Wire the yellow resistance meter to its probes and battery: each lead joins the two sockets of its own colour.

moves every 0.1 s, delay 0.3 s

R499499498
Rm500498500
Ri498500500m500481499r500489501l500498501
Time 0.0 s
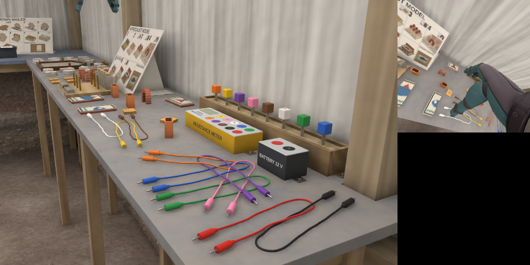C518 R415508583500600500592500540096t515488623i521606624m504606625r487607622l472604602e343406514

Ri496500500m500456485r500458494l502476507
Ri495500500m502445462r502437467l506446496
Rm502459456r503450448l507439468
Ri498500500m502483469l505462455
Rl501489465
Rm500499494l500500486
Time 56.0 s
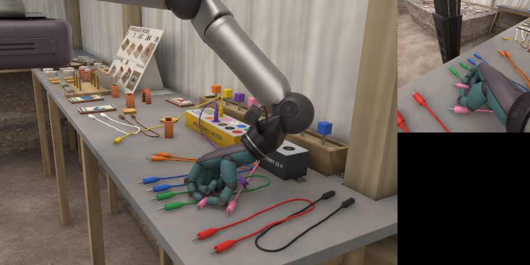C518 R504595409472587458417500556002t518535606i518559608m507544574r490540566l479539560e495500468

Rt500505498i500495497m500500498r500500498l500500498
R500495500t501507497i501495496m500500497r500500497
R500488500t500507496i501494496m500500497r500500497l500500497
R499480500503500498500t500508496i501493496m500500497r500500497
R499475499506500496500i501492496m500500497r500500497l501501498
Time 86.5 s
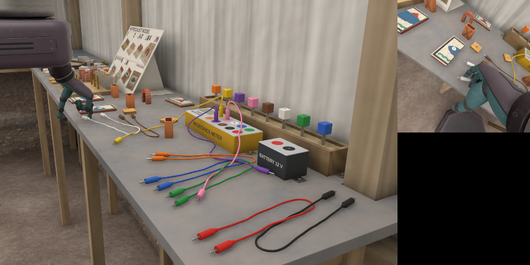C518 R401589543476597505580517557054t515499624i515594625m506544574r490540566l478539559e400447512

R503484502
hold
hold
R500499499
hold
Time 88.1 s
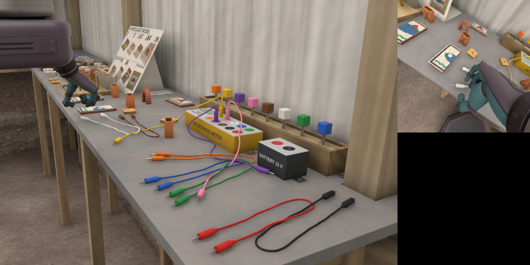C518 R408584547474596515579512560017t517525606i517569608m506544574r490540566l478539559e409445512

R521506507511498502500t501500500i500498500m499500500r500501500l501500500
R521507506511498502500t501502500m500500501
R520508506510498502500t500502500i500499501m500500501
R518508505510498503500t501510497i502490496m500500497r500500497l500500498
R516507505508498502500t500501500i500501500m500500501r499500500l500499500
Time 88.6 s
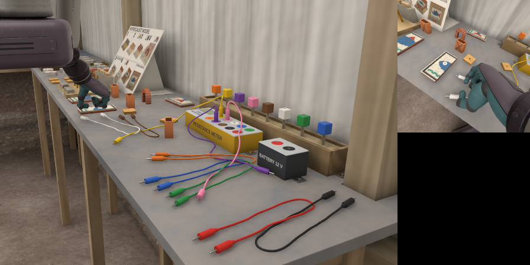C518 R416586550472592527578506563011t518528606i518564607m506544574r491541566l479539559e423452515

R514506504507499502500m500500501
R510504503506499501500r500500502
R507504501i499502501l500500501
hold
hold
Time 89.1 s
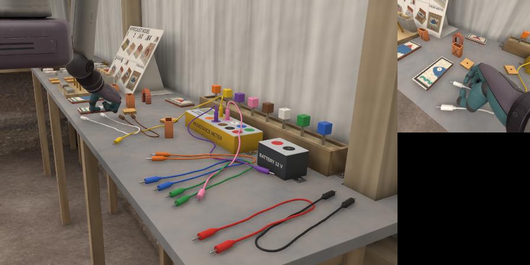C518 R423589553468588536576501565009t518530606i518564607m506544574r490540566l479539559e434459516

R500499499501500500500
R500499499
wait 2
R495505504
R491511509500500501500
R489516510
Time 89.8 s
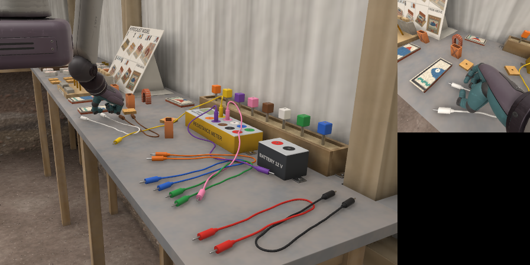C518 R424590553468587538576500565009t518530606i518565608m506544574r490540566l479539560e435461516

R492517508
R495513503
hold
hold
hold
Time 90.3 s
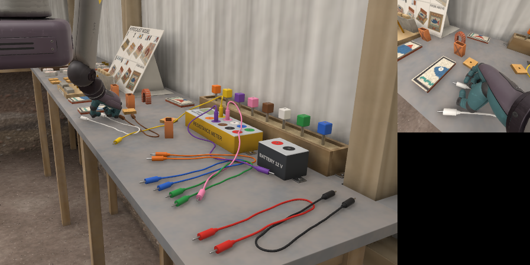C518 R421595557467586538576500565009t518530606i518565608m506544574r490540566l479539560e434466518

Rt500500501
hold
Rt499499501i500501501
Rt499499501
Rt499504501i500496501
hold
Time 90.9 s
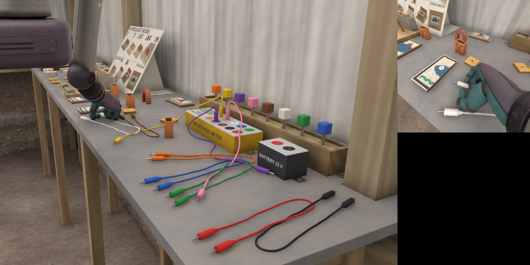C518 R421596557467586538576500565009t518530606i518564607m506544574r490540566l479539560e433467518

Ri500495500
Rt500503500i501495500
Ri501495500
Ri500495500
Rt499502498i500496498r500500499l500500499
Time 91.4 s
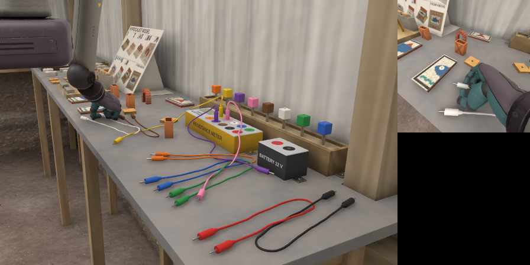C518 R420596557467586538576500565003t518533606i518560608m506543574r490540566l479539560e433466518

Rt500512494i502489494m500500497r500500497l500500498
Rt502519488i504482488l501500497
Rt502520488i504482488m500500497r500500497
R499499499t502520488m500500497r500500497l501501497
R499493499m500500497e495492499
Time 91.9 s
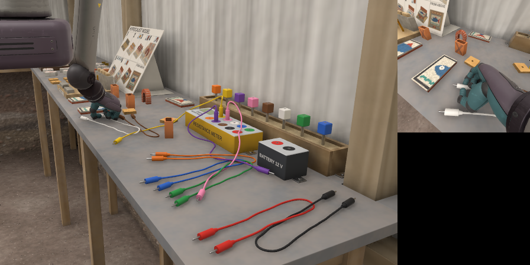C518 R420596557467586538576500565000t518535605i519556607m506544572r490540565l479539558e433467518

R500485499498500499500i504482488m500500497r500500497l500500498
R500476499496500496500t502518489i504483489m500500497r500500497l500500498
R500473499494500494500t501513493i503487493m500500497l500500498
R499480498495500495500t501509495i502491495m500500497r500501497l500501498
R499489499m500500497l500501498
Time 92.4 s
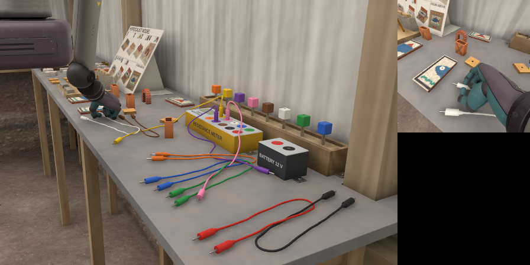C518 R420593557467587537576501565000t518535606i519556607m506544568r491540560l479539555e431462517

hold
Rt500509495m500501498r499501499l500501499
hold
R500499498
R502494497498497498500r500501499
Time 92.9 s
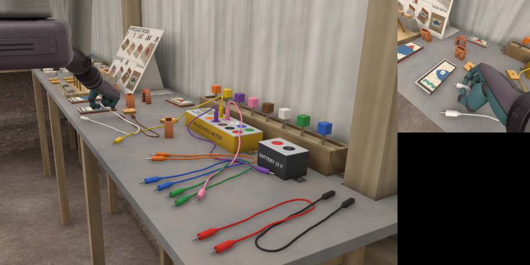C518 R420587557472590532576500565000t519535606i520556607m506544563r490541557l479541551e427455516

R506485496495492495500
R513472495492485491500
R521461493490479488500
R532454494489474484500
R542450494489472481500
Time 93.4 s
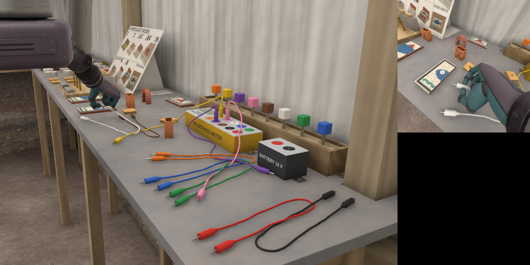C518 R422584556474593526571500571000t518535606i520556607m506545562r490543556l478541551e426450513

R551449497489471480500
R556450498491471479500
R560451498493471478500
R562452498495472478500
R562456494497472477500
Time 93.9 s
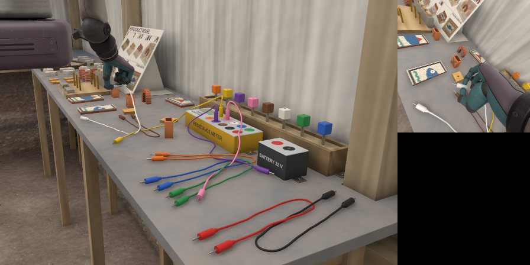C518 R437567554490599507542498591000t518535606i520556607m506545562r490543556l478541551e429430500

R563462488499471477500
R563471480501471477500t501510494i501490494l500501500
R563480473503471477500e541493466
R562488466505471478500t501513493i502489493
R561493462507471478500t502515492i503487492
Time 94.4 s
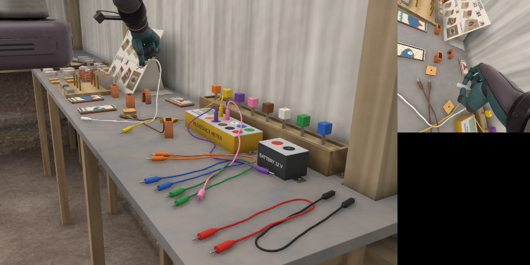C518 R467548551524597505497496600000t518535606i519556607m506545562r490543556l478542551e443420484

R561496459508471479500t501516490i503485490
R561497458510471479500t502518489i504483489
R560500457512471481500t502520488i504482487
R558503455514471482500
R555510452515471484500t502521487i505481486
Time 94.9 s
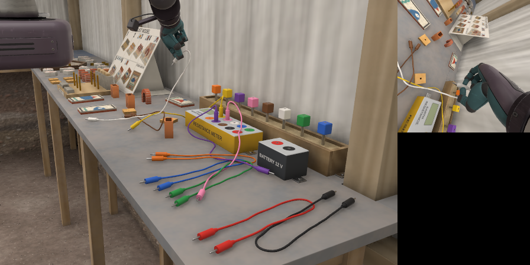C518 R494544538547584529455494589000t519535606i519556607m506545562r490543556l478542551e460421471

R551517448516470485500
R545527445516470488500
R540535444517471490500
R531544450516475492500t501518489i504482488
R523553459515480493500t501514492i503486491m500501499r500501499l500500499
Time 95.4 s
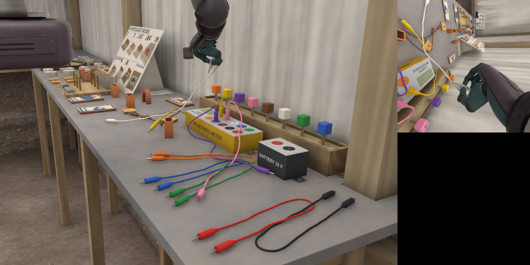C518 R517547521544562564421493561000t519536606i519556608m506545562r490543556l478542551e481435461

R514554473512487495500t500510495i502490494
R506548486509494496500t500509495
R501534495
R499518499503500498500m500500501
hold
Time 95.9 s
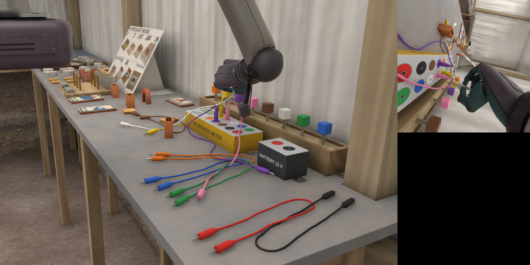C518 R527567506529544585407491536000t519535606i519556608m506546562r490543555l478542550e498465452

hold
hold
hold
hold
hold
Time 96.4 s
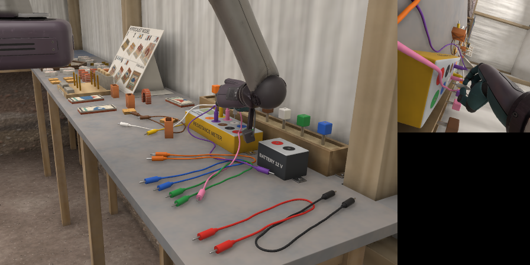C518 R527572506530541586407491536000t519535606i519556608m506546562r490543555l478542550e499471451

R499500500
hold
hold
R499499500
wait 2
R498502499501500496500
R497505498502501493500
R497506498503501493500
R498506498
R499507499
R499509499
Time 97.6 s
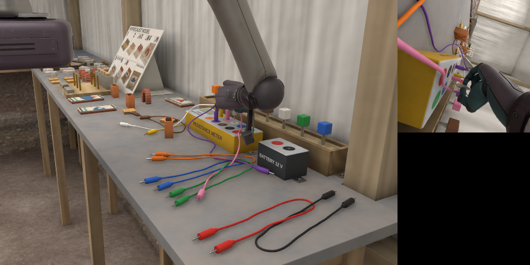C518 R526573506533538587407496537000t519535606i519556608m506546562r490543555l478542550e500471451

R499507500
hold
Rt500511495i502489493l501500501
Rt501513494i503487492r500500501
Rt502515492i502485490
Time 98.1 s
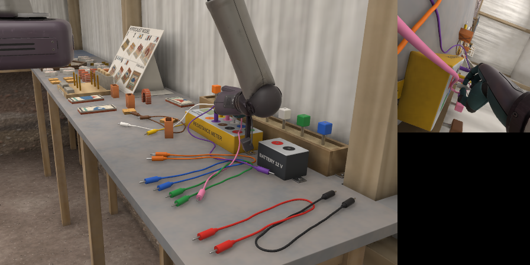C518 R526575506533537587407497537001t518535606i519556608m506546562r490543555l478542550e500474450

Rt503517491i501483488
Rt503516491i503484489
R499500499t503513494i503487492r499500499
R499503499t504516491i504484489
R500507498t504519489i504482487
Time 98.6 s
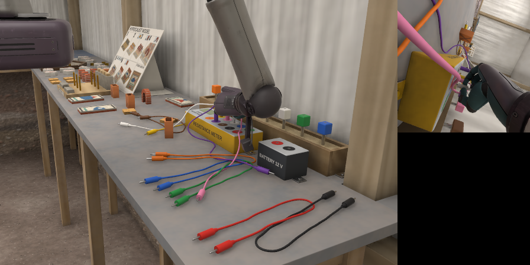C518 R526576506533537587407497537000t517536606i519556608m506546562r490543556l478542551e500474450

R501511498t504521487i505480485
R502513498t505523485i506478482
R502513498t504523484i505478483
R502514497
R502514497
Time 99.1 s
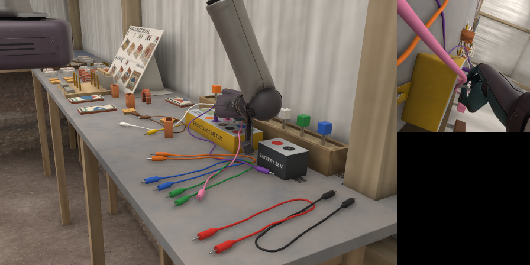C518 R527577506533536587407496536000t516536606i519556608m506546562r489543556l478542551e500476450

hold
R500506498
R498500500
R497498500
hold
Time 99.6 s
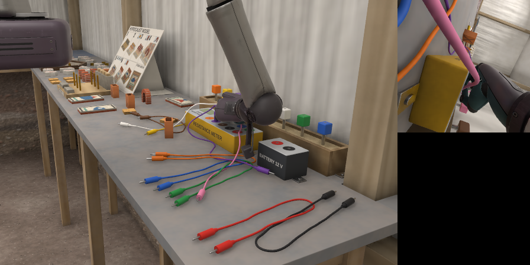C518 R527579506533536587407496537000t514537605i518557608m506546562r489543556l478542551e501479450

hold
R498499500
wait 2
R498499499t505522485i505477483m500499500
R497498497t504515491i503484489m500499503r500499502l501499502
R494492490498500500500t503503499i501498497m500498507r500499503l500499504
R491484481495500501500t502494501i499507499m500500508r500498506l501497506
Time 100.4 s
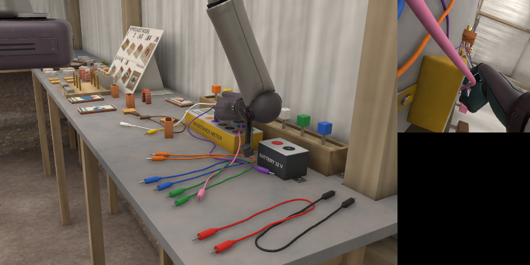C518 R526579505533537587407496537000t515537606i519556608m506545563r489543556l478542551e501477450

R487468472487501503500t502492501i499509499m500500506l501498506
R485455467479503506500i498508501m500500506
R482454467473506510500t500497500m500499504r500500502l500500502
R479460466470510513500r500500502l500500502
R476470464470514516500
